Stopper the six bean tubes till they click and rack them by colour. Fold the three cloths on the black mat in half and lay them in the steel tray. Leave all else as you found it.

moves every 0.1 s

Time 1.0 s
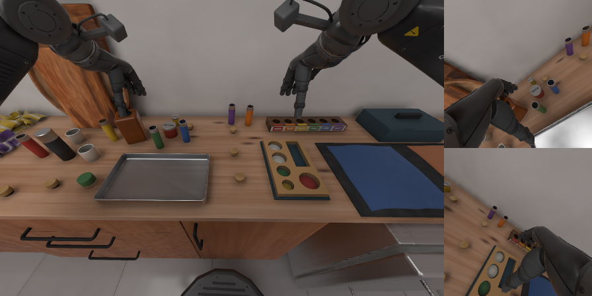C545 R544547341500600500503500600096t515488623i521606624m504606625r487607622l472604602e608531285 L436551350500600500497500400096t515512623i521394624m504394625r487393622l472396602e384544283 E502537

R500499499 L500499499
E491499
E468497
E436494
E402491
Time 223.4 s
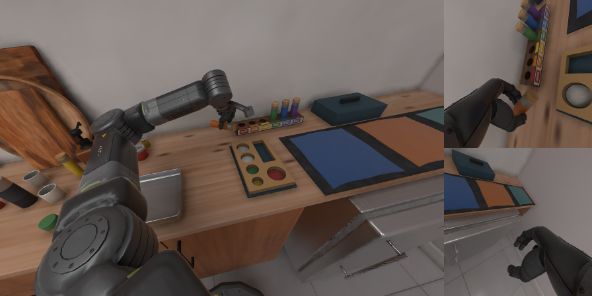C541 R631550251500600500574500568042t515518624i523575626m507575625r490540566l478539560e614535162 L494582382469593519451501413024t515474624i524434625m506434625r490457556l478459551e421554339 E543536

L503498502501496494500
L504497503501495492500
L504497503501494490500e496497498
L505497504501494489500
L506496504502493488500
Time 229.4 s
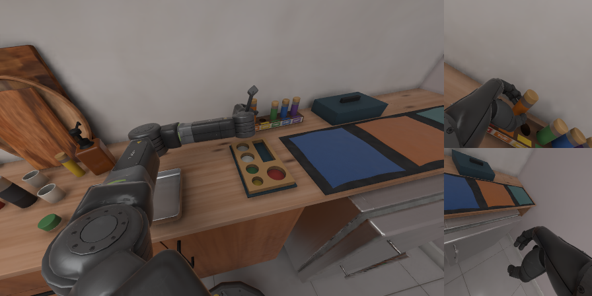C541 R631549250500600500574500568042t515518624i523575626m507575625r490540566l478539560e614535162 L525581403565539565570501429024t515474624i524434625m506434625r490457556l478459551e435569344 E543536

Lt501483496i499510497
hold
hold
L499499499
L499501498
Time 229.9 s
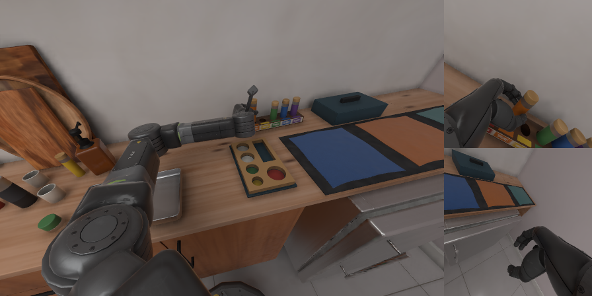C541 R631549250500600500574500568042t515518624i523575626m507575625r490540566l478539560e614535162 L525581403565539565570501429025t514474624i524435625m506435625r490457556l478459551e435569344 E543536

L499502498
L499503499
L499503499
L499503499
L499502499t502482495m500508497
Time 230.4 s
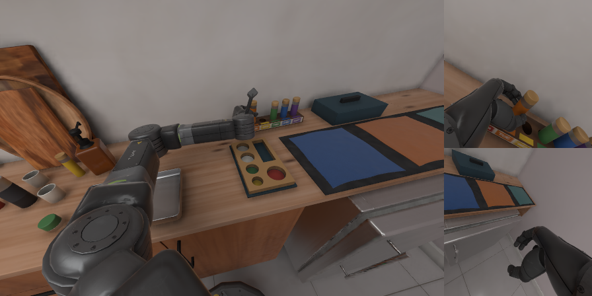C541 R631549250500600500574500568042t515518624i523575626m507575625r490540566l478539560e614535162 L525583403565539565570502429025t514474624i524435625m506434625r490457556l478459551e435569343 E543536

hold
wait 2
L500501499
L500503499e501498500
L500505499
L499504499
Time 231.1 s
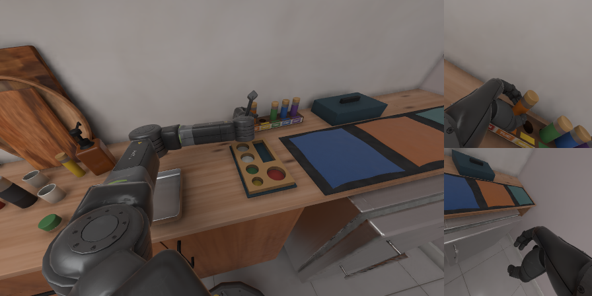C541 R631550251500600500574500568042t515518624i523575626m507575625r490540566l478539560e614535162 L525584403565539565570501429024t514474624i524435625m507434625r490457556l478459551e435570344 E543536

L499506499
L499504500t503482495i498509497
L499503500
L499502499
hold
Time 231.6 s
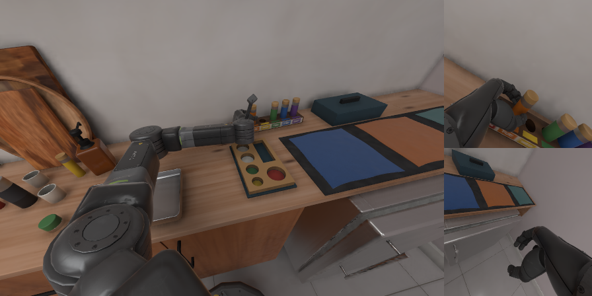C541 R631550250500600500574500568042t515518624i523575626m507575625r490540566l478539560e614535162 L525587403565539565570501429025t515474624i523435625m507435625r490457556l478459551e435571343 E543536

L500500499
hold
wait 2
L499499499t502486496i499507498m499506498
L499500499t501495499i500502499m500502499
Lt500501500i500499500m500499500
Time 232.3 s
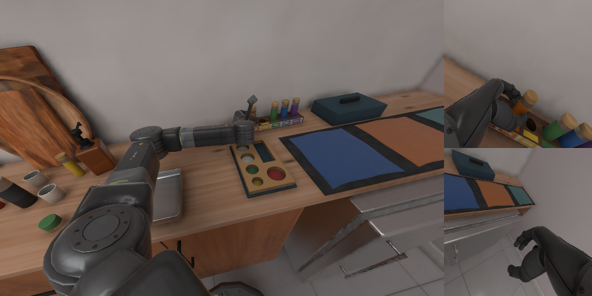C541 R631550250500600500574500568042t515518624i523575626m507575625r490540566l478539560e614535162 L525588403565539565570501429026t515475624i523434625m507434625r490457556l478459551e435571343 E543536

Lt500501500i500499500
Lt500502500i500498500m500498500
Lt500502500i500498500m500498500
Lt500505500i500495500m500494500r500501501l500501501
Lt500506500i500494500m500493500r500503503l500501504
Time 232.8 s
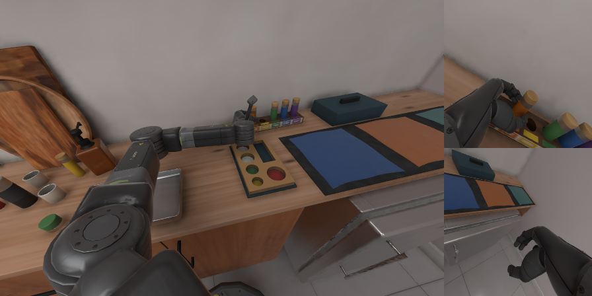C541 R631550250500600500574500568042t515518624i523575626m507575625r490540566l478539560e614535162 L525588403565539565570501429036t515479624i523429625m507429625r490458557l478459552e435571343 E543536

L497497497t500504500i500495500m500494500r500502506l500501503
L495495495i500497500l501501506
L491493491r500500503l501501504
L488490489r500500502l501501504
L485487486r500500502
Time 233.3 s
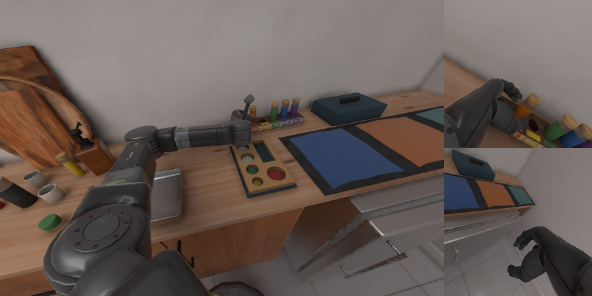C541 R631550250500600500574500568042t515518624i523575626m507575625r490540566l478539560e614535162 L522585400565539565570501429043t515482624i523425625m507424625r490460563l479461559e432570343 E543536

L485486485r500500502
L490490489r500500502
L495495495r500500502
hold
hold
hold
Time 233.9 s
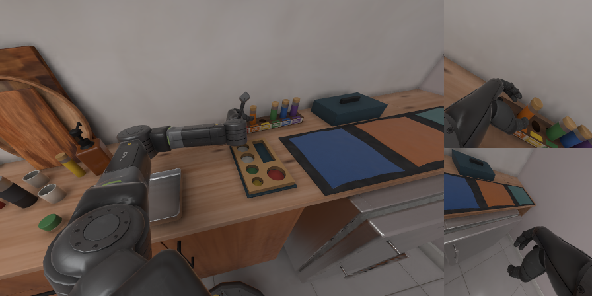C541 R631550251500600500574500568042t515518624i523575626m507575625r490540566l478539560e614535162 L519582396565539565570502429043t515482624i523425625m507424625r490460566l479461560e428568341 E543536

L498497498500501501500
L496495496500502502500
L494493495499503503500
L493492494499504504500
L492491493499505505500
